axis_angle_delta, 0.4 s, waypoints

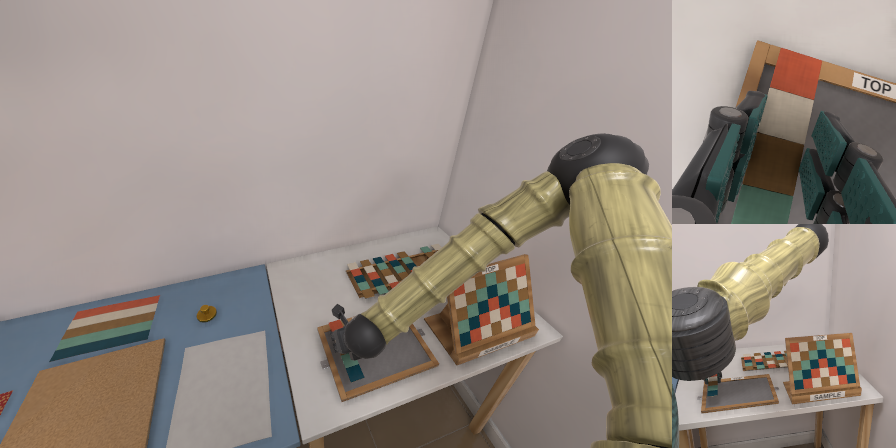R 612 -45 93, 53 15 -83, 28 -96 1, 37. Base. Camera 139 -4 801, 83 -3 -56, -4 -100 0

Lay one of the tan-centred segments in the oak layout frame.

position: 0.0 0.5 -3.0; rotation: 0.84 0.52 0.15 2.7; gripper: 3.2
base: 0.0 0.0 0.0
